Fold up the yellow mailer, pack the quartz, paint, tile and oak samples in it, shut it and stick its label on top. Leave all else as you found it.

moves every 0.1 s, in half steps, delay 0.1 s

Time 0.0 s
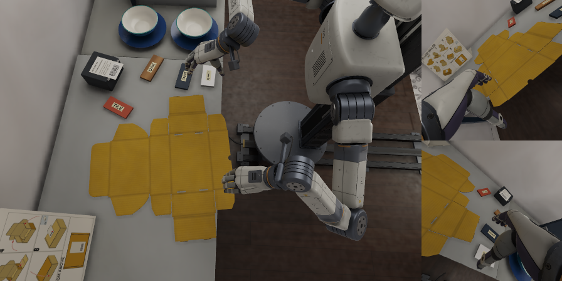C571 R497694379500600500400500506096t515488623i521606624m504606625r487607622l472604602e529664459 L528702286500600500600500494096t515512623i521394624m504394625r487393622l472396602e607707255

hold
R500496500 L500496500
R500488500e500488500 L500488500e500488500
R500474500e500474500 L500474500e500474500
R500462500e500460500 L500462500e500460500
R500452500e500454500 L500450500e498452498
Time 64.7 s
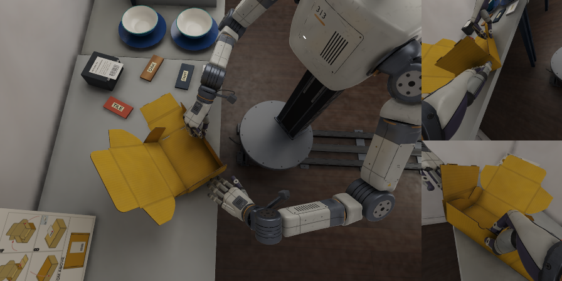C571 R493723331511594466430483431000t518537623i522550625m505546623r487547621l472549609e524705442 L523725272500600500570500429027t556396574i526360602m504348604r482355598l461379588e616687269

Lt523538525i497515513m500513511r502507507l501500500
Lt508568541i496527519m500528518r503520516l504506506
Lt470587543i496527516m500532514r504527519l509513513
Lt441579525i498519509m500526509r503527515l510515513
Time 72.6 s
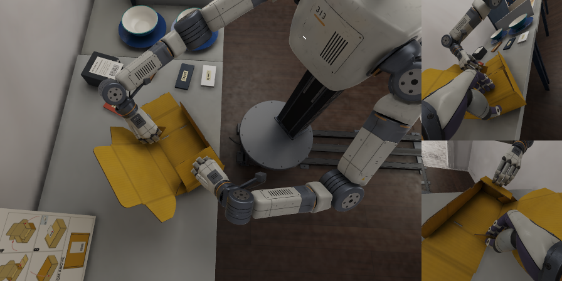C571 R452719333514598511560500420001t515537625i521552625m504554625r487555622l472555609e487665398 L501712295487597520559524423045t515483625i521424625m504423625r488423622l473421609e597689276

R511506506487500517500i499483492m501489495 Lm500500501
R520510511480502526500t504532483i498482491r501494497l500498499 Li501500501
R525512514477502531500m500489494l501498499 Lm500501501
R530520519471500540500i502481491m500488494 Lm500502501
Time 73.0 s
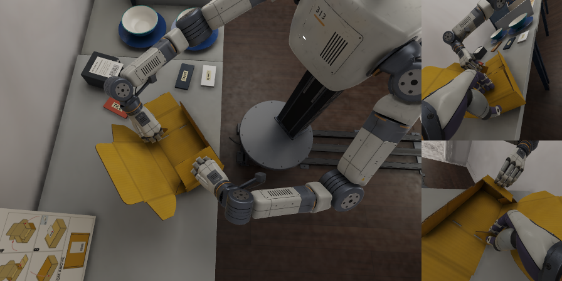C571 R454719333504600503560500420000t515542624i517554625m505554626r488554622l472553609e487672409 L501713295487597519559523423046t515483625i521423625m504421626r488423622l473421609e597689276

R534526522462500549500 L502508498500500498500
R528528521467500543500r500496499 Lm500502500
R517524513478500526500
R503520504 Lm501502500
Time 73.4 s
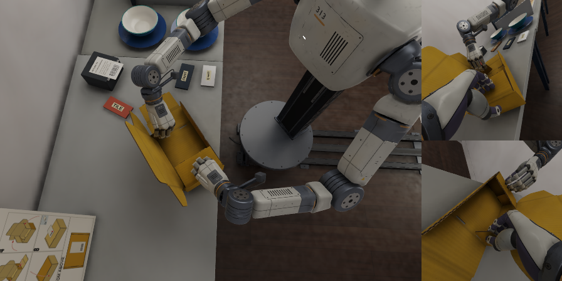C571 R459723336476595482560500420000t517542624i522554625m503553625r488553621l473552609e494684431 L501713295487597519559523423046t515483625i521424626m504422626r488423622l473421609e597689276

R496520499496502503500 Lm501502500
R493518497500502500500 Lm501503500
Rt501531484r501496498
Lm500503499
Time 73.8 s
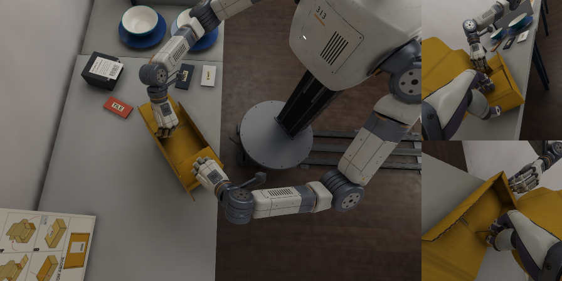C571 R459725336471593478560500420000t517542624i522554625m503553625r487552622l473552608e496686433 L501713295487597519559523423046t515483625i521424626m504422626r488423622l473421609e597689276

Lm500503499
hold
hold
L493518497497500496500
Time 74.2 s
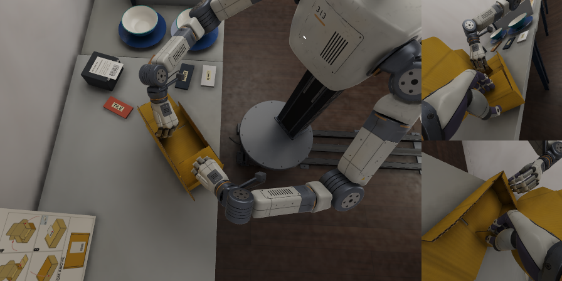C571 R459725336471593478560500420000t517542624i522554625m503553625r488552621l473552608e496686433 L501713295487597519559523423045t515483625i521424626m504423625r488423622l473421609e597689276

L487528498493502495500
L483538497491502494500i499499499
L485544497491502494500t500495500i500506500m499504501r500505500l500506500
Rt500531484r500497499 L489546496488500492500i500505500
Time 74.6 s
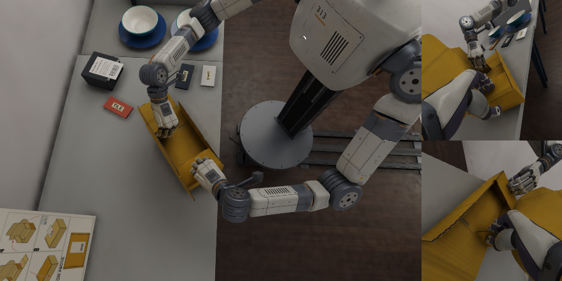C571 R460725336471593478560500420000t517542624i522554625m503553625r488552621l473552608e496686433 L500716295489598516559520421044t515483625i521424625m505425624r488423622l473421609e595689277

L497542494486500490500t500495500i500505500m500498501r500505500l500505500
L501542494486498488500t500495500i500500499r500505500l500505500
L503542493486498488500t500496500i500500499r500505500l500505500
L501538494486500488500t500495500i500500501m500499500r500499500l500505500
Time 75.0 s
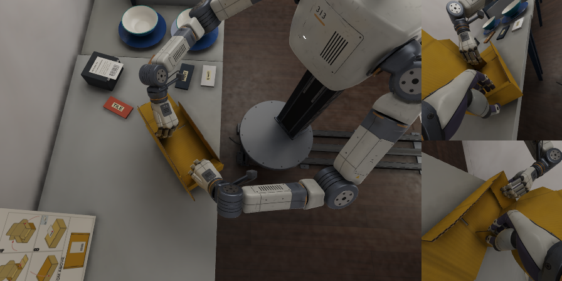C571 R459725336471593478560500420000t517542624i522554625m503553625r487552621l473552608e496686433 L499723295494599508559510420037t515478625i521428625m504424625r487428622l472428609e592689277

L501530492486500490500t500495500i500498501r500499500l500505500
L497522492491500494500t500495500l500502500
L495516493493500495500t500495500l500499500
L493512493t500496500l500499500
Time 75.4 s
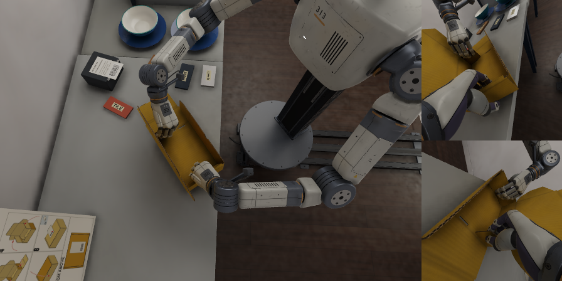C571 R459725336471593478560500420000t517542624i522554625m503553625r487552621l473552608e496686433 L499729293500600500559500419032t515472625i521426626m504424625r487427622l472432609e591688278

L491508494497502496500t499496500
L489506494497502496500t499496500
L487504494497502496500t500496500
L487506494498502498500t500496500
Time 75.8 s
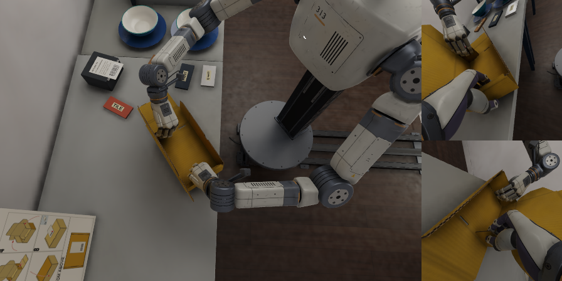C571 R459725336471593478560500420000t517542624i522554625m503553625r487552621l473552608e496686433 L498730292502600497558497419027t515466625i521426626m504424625r487427622l473430609e588687278

Rt499531484i497480490 L489504494t500500499i500502500l500499500
L493504493500502500500t502484494i500510498m500505499r500503499
L495502493504502501500t504469485i499518495m500509497r500505499
L499500492511500506500t505461478i499522493m500512497r500506499l500501500
